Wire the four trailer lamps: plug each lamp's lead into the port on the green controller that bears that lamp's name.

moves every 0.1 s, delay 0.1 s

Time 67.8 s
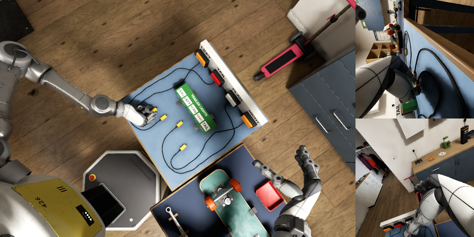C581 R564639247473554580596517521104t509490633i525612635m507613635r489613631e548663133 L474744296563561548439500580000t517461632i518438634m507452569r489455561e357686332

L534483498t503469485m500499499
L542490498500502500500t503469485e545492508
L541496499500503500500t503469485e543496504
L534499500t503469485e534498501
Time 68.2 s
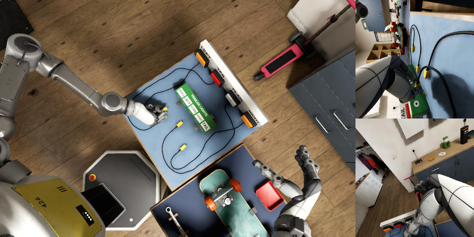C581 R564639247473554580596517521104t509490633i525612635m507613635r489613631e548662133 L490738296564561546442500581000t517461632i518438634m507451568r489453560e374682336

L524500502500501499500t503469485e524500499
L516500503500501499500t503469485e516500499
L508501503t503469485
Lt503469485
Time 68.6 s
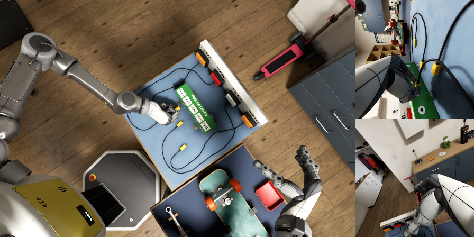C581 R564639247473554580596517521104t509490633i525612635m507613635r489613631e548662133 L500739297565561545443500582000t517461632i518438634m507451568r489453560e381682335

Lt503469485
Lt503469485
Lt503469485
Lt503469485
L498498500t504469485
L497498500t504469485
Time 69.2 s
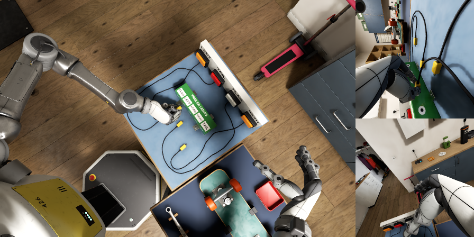C581 R564639247473554580596517521104t509490633i525612635m507613635r489613631e548662133 L500739297565561545443500582000t517461632i518438634m507451568r489453560e381682335

Lt504469485
Lt504469485
Lt504469485
Lt504469485
L500499501t504469485
L501499503t504469485
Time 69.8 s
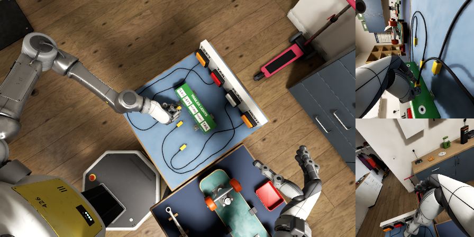C581 R564639247473554580596517521104t509490633i525612635m507613635r489613631e548662133 L500739297565561545443500582000t517461632i518438634m507451568r489453560e381682335

L503500504500501500500t504469485
L504500504t504469485
L504499504t504469485
L504499504t504469485
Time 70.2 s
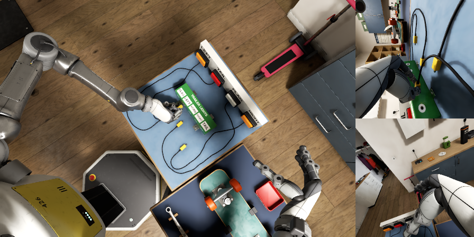C581 R564639247473554580596517521104t509490633i525612635m507613635r489613631e548662133 L502739299566561544444500583000t517461632i518438634m507451568r489453560e382682336

L504499504t504469485
L505499505t504469485
L507499506t504469485
L508500506t504469485i505531483
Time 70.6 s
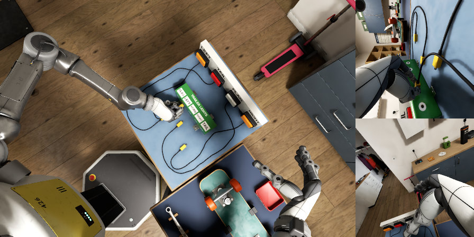C581 R564639246473554580596517521104t509490633i525612635m507613635r489613631e548662133 L503739300566561544444500583000t517461632i518437634m507451568r489453560e383681336

L507500506t504469485
L506500505t503469485
L505500504t503469485
L502500502t503469485
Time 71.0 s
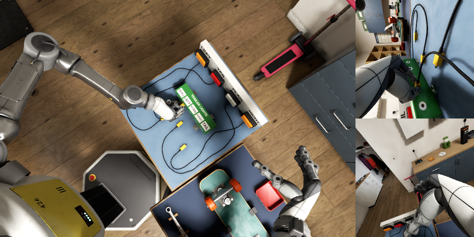C581 R563639246473554580596517521104t509490633i525612635m507613635r489613631e548663133 L504739300566561544444500583000t517461632i518438634m507451568r489453560e384681335

L500500501t503469485
L498499499t503469485
L497499498t503469485
Lt503468485
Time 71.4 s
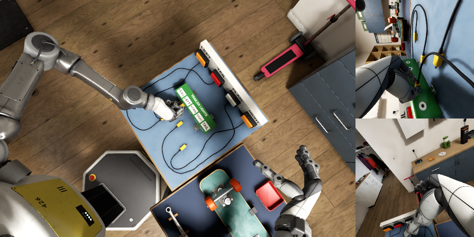C581 R564639247473554580596517521104t509490633i525612635m507613635r489613631e548662133 L504739300566561544444500583000t517461632i518438634m507451568r489453560e383681336

Lt503468485i505530484
Lt503468485
Lt503468485
Lt502480492i503519492
L499499499t500496499i500503499
Lt500501500i499500500
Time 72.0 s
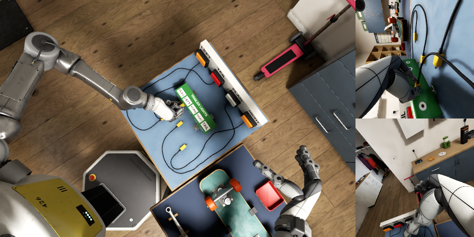C581 R564639247473554580596517521104t509490633i525612635m507613635r489613631e548662133 L504739300566561544444500583002t517462633i519437634m507451568r489453560e383681335

Li499499500
L499498500
L498496500t500500499i500499500
L496493498t500503500i501496500
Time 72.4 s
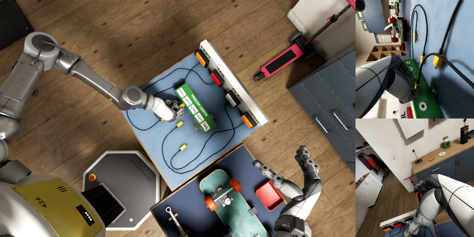C581 R564639247473554580596517521104t509490633i525612635m507613635r489613631e548662133 L503738300566561544444500583005t516464633i518435634m507451568r489453560e383681336

L494489494500499500500t500504500
L493486488i500497500m500500501
L493486479500498500500t499504501i499498501m500501506r500502505
L496489469500497500500i498498501
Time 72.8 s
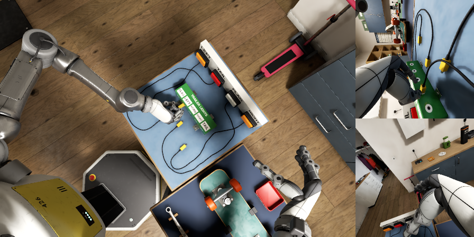C581 R564639247473554580596517521104t509490633i525612635m507613635r489613631e548662133 L501733295565561545443500582011t516468633i518431635m507452569r489454561e383679337

L500494459500497500500i499498500m500500506r500501506
L502498452500497500500t500501501i499498500m500500502r500501506
L503500450500497500500m500500502r500501505e534520485
L503500450501497500500m500500502r500501504e536521482
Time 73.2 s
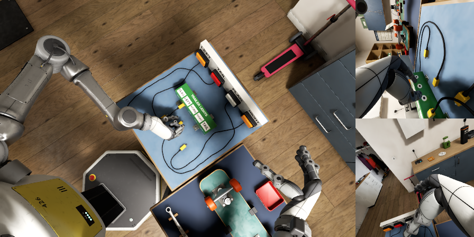C581 R564639247473554580596517521104t509490633i525612635m507613635r489613631e548662133 L502732276563561548439500579014t515470634i517428635m507452575r489456569e395685332

L503502451501497500500r500501502e535524477
L501507455500497500500m500500502e530526475
L501513465500497499500m500500502e521525476
L500516475m499500502e512523480
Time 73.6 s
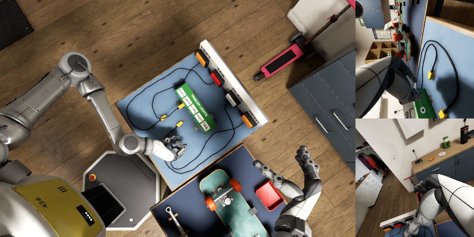C581 R564639246473554580596517521104t509490633i525612635m507613635r489613631e548662133 L503735258560561552435500576014t515470634i516428635m507452577r489457571e407696322

L499516484500499500500m499500502e505518485
L498512492m500500502e502511491
L499506497e500504496
Le500501499
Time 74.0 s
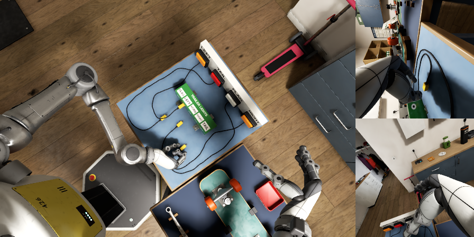C581 R564639247473554580596517521104t509490633i525612635m507613635r489613631e548662133 L504741253560561552434500576014t515470634i516428635m507453579r489457571e409702317

Lm500500501
hold
L499501501
L500506502
L502510503
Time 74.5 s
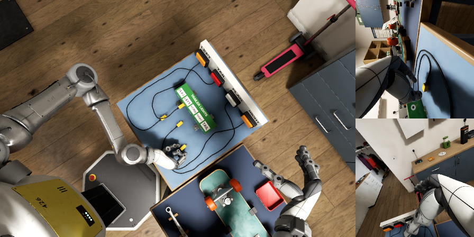C581 R564639247473554580596517521104t509490633i525612635m507613635r489613631e548662133 L504741253560561552435500576014t515470634i516428635m507453580r489457571e408702317

L503511503500499500500
L502510503t501497500i500502500
L501507502t500496499i500503499
L500503501t501485496i502514496m500500498r500500498
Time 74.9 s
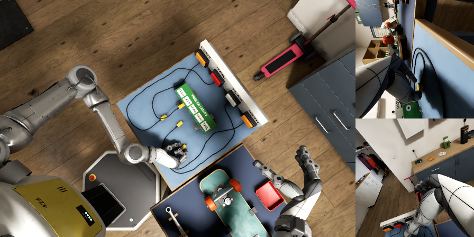C581 R564639247473554580596517521104t509490633i525612635m507613635r489613631e548662133 L505746255559561553434499575012t515469634i517429635m507453580r489457571e407704316

Lt500499500i500501500m499500500r500500501
Lt500493498i501506499m500500499r500500499
Lt502481493i503518493m500500497r500499497
Lt504466484i506532484r500500497
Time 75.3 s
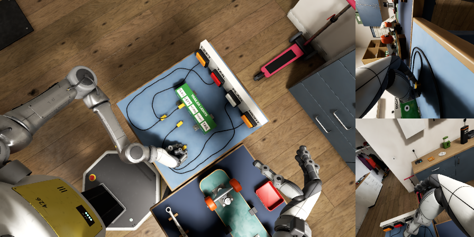C581 R564639247473554580596517521104t509490633i525612635m507613635r489613631e548662133 L505747255559561553434500575002t517462633i518435634m507453579r489457571e407704316

Lt503468485m500500497r500500497
Lt503469485m500500497r500500497
Lt503469485i506530485m500500497
Lt503469485m500500497r500500497
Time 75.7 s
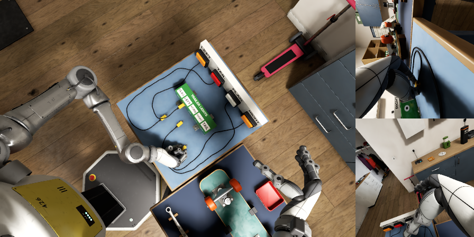C581 R564639247473554580596517521104t509490633i525612635m507613635r489613631e548662133 L505747255559561553434500575000t517460632i517436634m507452575r489456566e407704316

Lt503469485m500500497r500499497
L499499501t503469485i506531484m500500497r500499497
L499494503500501499500t503469485m500500497r500499497
L500488506t503469485m500500497r500499498e502488509
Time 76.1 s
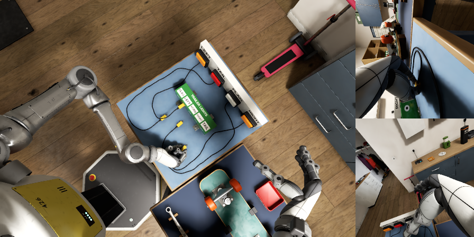C581 R564639247473554580596517521104t509490633i525612635m507613635r489613631e548662133 L505747255559561552434500575000t517460632i518436634m507452571r489455562e407704316

L502482513500502500500t503469485m500499497
L503479520500504500500t503469485r500499499
L504483530499505500500t503469485
L505490538499505500500t503469485
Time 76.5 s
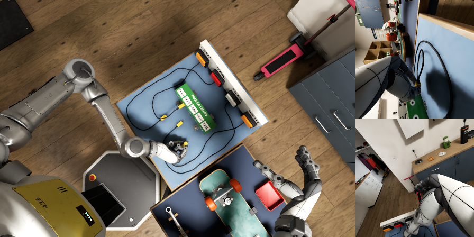C581 R564639247473554580596517521104t509490633i525612635m507613635r489613631e548662133 L507740261562561550438500578000t517460632i518436634m507451568r489454560e405694324

L507495538500504500500t503469485
L508499532500504500500t503469485
L507500522t503469485
L506501515500502500500t503469485
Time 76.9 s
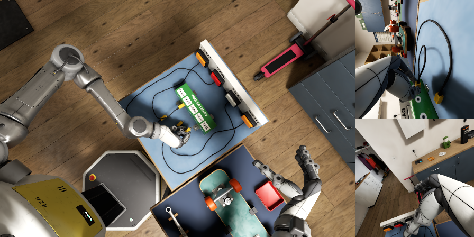C581 R564639247473554580596517521104t509490633i525612635m507613635r489613631e548662133 L511738276565561545442500582000t517460632i518436634m507451568r489454560e400687330

L504500508t503470485
Lt503470485
Lt503469485
Lt503470485
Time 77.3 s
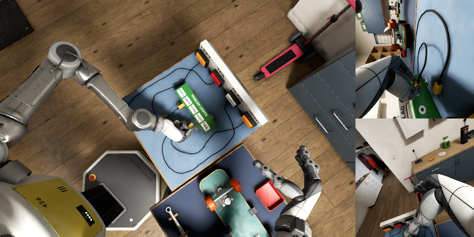C581 R564639247473554580596517521104t509490633i525612635m507613635r489613631e548662133 L512738279565561545444500583000t517460632i518436634m507451568r489454560e400686330

Lt503470485
L498500501t503470485
L498500502500501500500t503470485
L499499503t503470485
L501499504500501500500t503470485
L503499504t503470485
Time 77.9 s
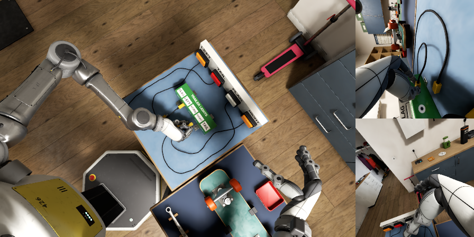C581 R564639247473554580596517521104t509490633i525612635m507613635r489613631e548662133 L512739280566561544444500583000t517460632i518436634m507451568r489454560e399686330

L503499503t503470485
L504499503t503470485
L504499504t503470485
L505499505t503470485
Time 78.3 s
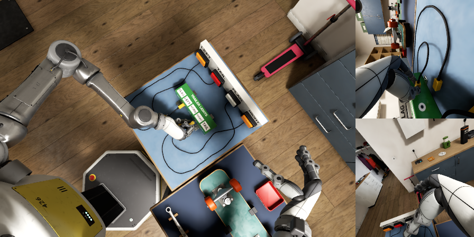C581 R564639247473554580596517521104t509490633i525612635m507613635r489613631e548662133 L514739281566561544445500583000t517460632i518436634m507451568r489454560e400685330

L506500506t503470486
L507501507t503470486e505497500
L508501508t503470486e505497500
L507501507t502470486e504498500
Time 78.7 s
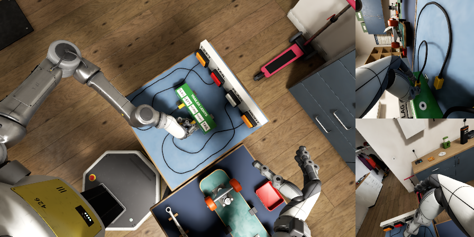C581 R564639246473554580596517521104t509490633i525612635m507613635r489613631e548663133 L516738282566561543445500584000t517459632i518436634m507451568r489454560e402684331

Lt503469485
L503500504t503469485
L501500502t503469485
L499500500t503469485
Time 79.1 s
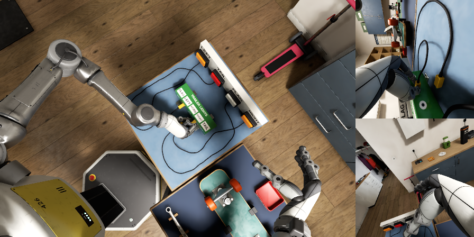C581 R564639246473554580596517521104t509490633i525612635m507613635r489613631e548663133 L516738282566562543445500584000t517459632i518436634m507451568r489454560e402684331

L497500499t503469485
L497500498t503469485
Lt503469485
Lt503469485
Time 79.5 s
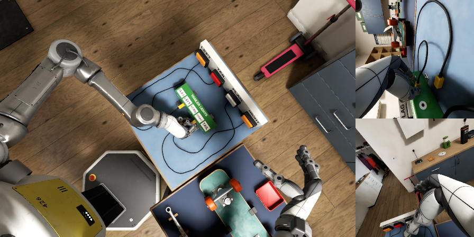C581 R564639247473554580596517521104t509490633i525612635m507613635r489613631e548663133 L516739282566561544445500583000t517460632i518436634m507451567r489454560e401684331

Lt503469484
Lt503473488i505526488
Lt501488496i502512496
L498499500t500501500i501500500
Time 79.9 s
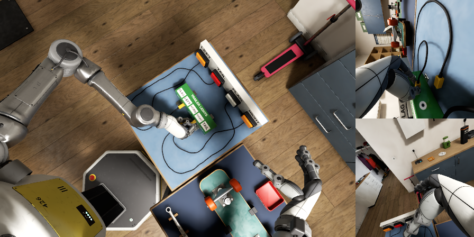C581 R564639247473554580596517521104t509490633i525612635m507613635r489613631e548662133 L516739282566561544445500583000t517460632i517436634m507451567r489454560e401684331

Li501499500
hold
L498498499t500500499i500500499
L497495499t500501500i500499500
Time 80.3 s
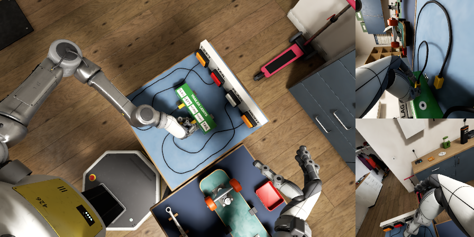C581 R564639246473554580596517521104t509490633i525612635m507613635r489613631e548662133 L515739282566561544445500583003t517462633i518434634m507451567r489454560e401684331

L494491498t500503500i500497500
L490487496i500497500
L482486494500499500500t500503500m500501502r500501502
L473488494500498500500t499505501i499498501m500501506r500502505
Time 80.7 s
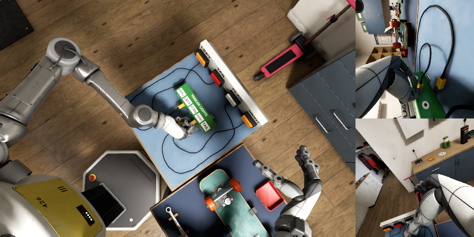C581 R564639247473554580596517521104t509490633i525612635m507613635r489613631e548662133 L513735281566561544445500583008t516465633i518431634m507451568r489454560e399681332

L462492495500497499500t499505501i499498501m500502508r500501506
L455497495500497499500t499504501m500501508r500501506e469504505
L451501496501497500500m500500502r500501506e466504504
L452503496501497500500i499499501m500500502
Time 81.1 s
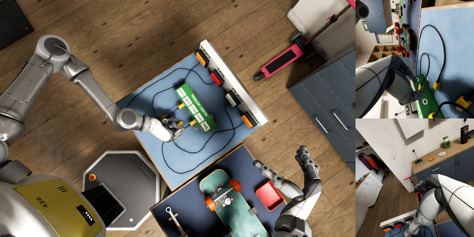C581 R564639247473554580596517521104t509490633i525612635m507613635r489613631e548663133 L496732278564561546441501581013t515470634i517429635m507454577r489456568e386683335

L458507496m500500502
L467512497500498500500r500500501
L477514498500498500500m499500502
L485513498m499499502
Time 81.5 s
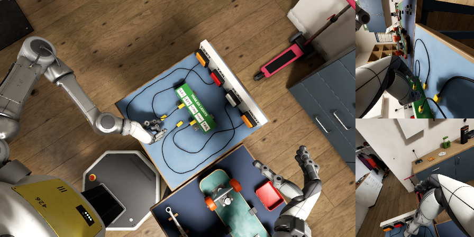C581 R564639246473554580596517521104t509490633i525612635m507613635r489613631e548663133 L480736277563561548439500579014t515471634i516427636m507454578r489456571e373688333

L492508499
L497503500
Lm500500501
hold
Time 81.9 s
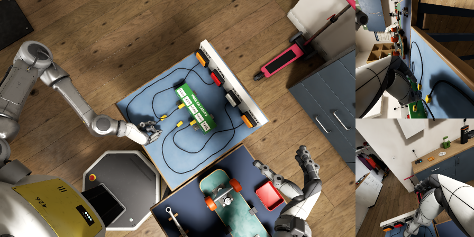C581 R564639247473554580596517521104t509490633i525612635m507613635r489613631e548663133 L477739277563561549438500579014t515471634i516427636m506453580r489456571e371690332

hold
L500504501
L502511503
L505512508500499500500
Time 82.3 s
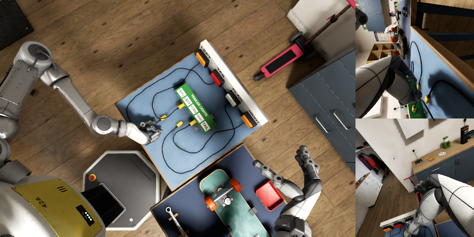C581 R564639247473554580596517521104t509490633i525612635m507613635r489613631e548663133 L478741278563561549438500579014t515471634i516427636m507453580r489456571e371691332

L507508514
L507504517e501492504
L506501517
L505502514
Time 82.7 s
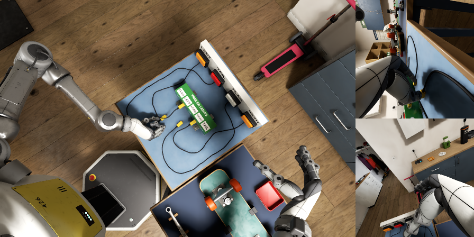C581 R564639247473554580596517521104t509490633i525612635m507613635r489613631e548662133 L481744284562561549438500578014t515471634i516427636m507453580r489456571e371689332

L504505511i500503499
L503507507t500497501i500504500
L502506505t500493499i501509498m500500499
L501503503t500501500i500501500m500499500
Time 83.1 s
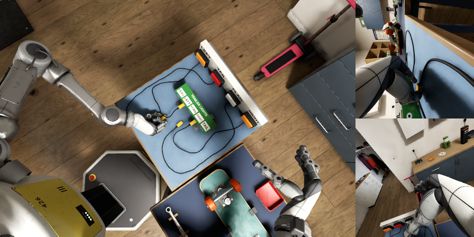C581 R564639247473554580596517521104t509490633i525612635m507613635r489613631e548662133 L483747288562561549438500578009t516468634i517432635m507453580r489456571e370690332

Lt500499500i500501500
L499500500t500501501i500497501m500500501
Lt500500501i499500500
Lt500497500i500504500
